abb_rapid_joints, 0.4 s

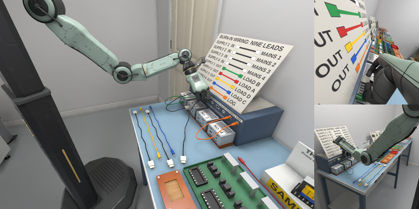R joints 43 35 71 -35 -88 87, 510 -555 112, 23 -17 -96, -63 -77 -2, 7, tips 16 39 127, 23 75 132, 8 54 76, -14 51 68. Torso joints 711. Base. Camera -208 -827 547, 64 55 -53, 63 -77 -4
MoveAbsJ [42.8,35.4,71.1,-35.2,-88.2,87.4], vmax, fine, tool0;
g_MoveTo 6.8;
Set_thumb [16.5,38.7,127.4];
Set_index [23.5,74.7,131.6];
Set_middle [8.1,54.5,76.0];
Set_ring [-14.3,51.4,67.7];
Set_torso [711.4];
Set_base [0.0,0.0,0.0];

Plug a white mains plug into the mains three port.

MoveAbsJ [42.0,38.0,65.7,-35.9,-87.3,91.1], vmax, fine, tool0;
g_MoveTo 0.0;
Set_thumb [25.1,60.4,116.2];
Set_index [28.8,51.1,116.9];
Set_middle [8.1,54.6,76.0];
Set_ring [-14.3,51.4,67.6];
Set_base [0.1,0.0,0.0];
